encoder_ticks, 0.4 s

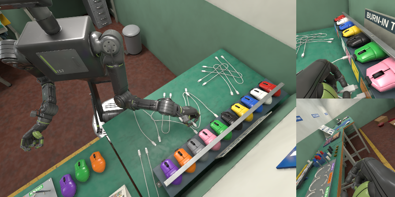R joints -24 15 -16 127 -56 -57 144, 408 -259 106, 92 16 -35, 17 -99 -1, 10, tips 17 29 106, 18 65 108, 7 43 74, -10 40 66, -21 40 59. L joints 22 -4 50 110 -44 -78 70, 353 584 100, 43 28 -86, 53 -85 -1, 2, tips 17 -34 107, 18 -57 109, 7 -45 63, -10 -43 56, -22 -42 51. Torso joints 459. Base. Camera 588 359 855, -48 0 -87, 9 99 -5
1779,2222,1862,3499,1410,1395,3683,10,17,29,106,18,65,108,7,43,74,-10,40,66,-21,40,59,2297,2006,2615,3302,1552,1165,2844,2,17,-34,107,18,-57,109,7,-45,63,-10,-43,56,-22,-42,51,459,0,0,2048

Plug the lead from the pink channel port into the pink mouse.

1779,2222,1862,3497,1408,1396,3686,10,17,29,106,17,65,108,7,43,74,-10,40,66,-21,40,59,2309,2067,2560,3225,1523,1113,2926,1,18,-40,103,20,-49,104,7,-45,63,-10,-43,56,-21,-42,51,460,0,0,2048
